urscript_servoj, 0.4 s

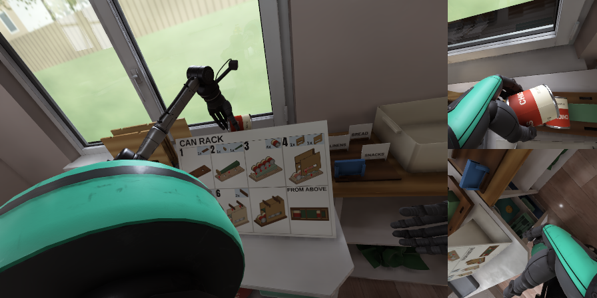R joints 71 -3 -47 59 79 -91 76, 498 165 120, -74 64 -21, 36 12 -92, 96, tips 15 -12 123, 21 106 124, 4 106 125, -13 107 122, -28 104 102. L joints -11 69 55 88 63 -92 58, 420 650 204, 16 -39 -91, -28 -90 34, 62, tips 14 -6 124, 21 -84 125, 4 -83 125, -12 -83 121, -27 -80 109. Torso joints 129. Base. Head 63 27. Camera 168 83 520, 26 80 -54, 86 -45 -25
servoj([1.2357, -0.0440, -0.8285, 1.0224, 1.3812, -1.5963, 1.3276]) # right
rq_move(0) # right
set_thumb([0.015, -0.012, 0.123]) # right
set_index([0.021, 0.106, 0.124]) # right
set_middle([0.004, 0.106, 0.125]) # right
set_ring([-0.013, 0.107, 0.122]) # right
set_little([-0.028, 0.104, 0.102]) # right
servoj([-0.1989, 1.2118, 0.9564, 1.5364, 1.0984, -1.6105, 1.0163]) # left
rq_move(90) # left
set_thumb([0.014, -0.006, 0.124]) # left
set_index([0.021, -0.084, 0.125]) # left
set_middle([0.004, -0.083, 0.125]) # left
set_ring([-0.012, -0.083, 0.121]) # left
set_little([-0.027, -0.080, 0.109]) # left
set_torso([0.129])
set_base([0.000, 0.000, 0.0000])
set_head([1.1063, 0.4630])

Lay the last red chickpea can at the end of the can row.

servoj([1.2346, -0.0427, -0.8280, 1.0241, 1.3818, -1.5965, 1.3272]) # right
servoj([-0.2015, 1.4871, 0.6894, 1.4536, 1.2283, -1.6210, 1.4408]) # left
rq_move(129) # left
set_thumb([0.017, -0.030, 0.122]) # left
set_index([0.020, -0.070, 0.124]) # left
set_middle([0.004, -0.077, 0.124]) # left
set_ring([-0.012, -0.080, 0.122]) # left
